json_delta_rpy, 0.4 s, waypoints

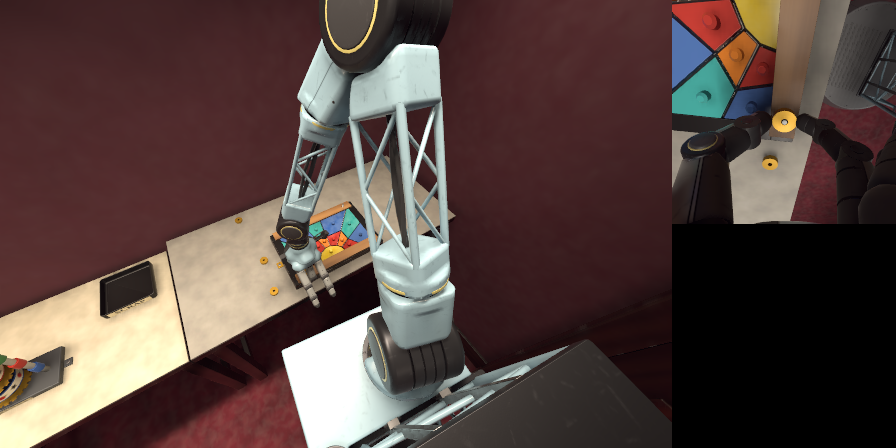R 432 105 916, 0 -1 -100, -98 -19 0, 27, tips 0 -26 175, 30 125 157, 0 24 178, -30 125 157. Base. Head -24 52. Camera 9 173 1705, 57 -25 -79, -40 -92 0

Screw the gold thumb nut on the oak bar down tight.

{"arm": {"position": {"x": -0.2, "y": -1.1, "z": -0.2}, "rotation": {"roll": 0.0, "pitch": 0.0, "yaw": -28.7}, "grip": 0.14, "thumb": {"thumb_x": 0.0, "thumb_y": 5.2, "thumb_z": -1.1}, "index": {"index_x": 0.0, "index_y": -1.6, "index_z": 0.8}, "middle": {"middle_x": 0.0, "middle_y": -9.0, "middle_z": -3.1}, "ring": {"ring_x": 0.0, "ring_y": -1.5, "ring_z": 1.6}}, "base": {"forward": 0.2, "left": 0.0, "turn_left": 0.0}}
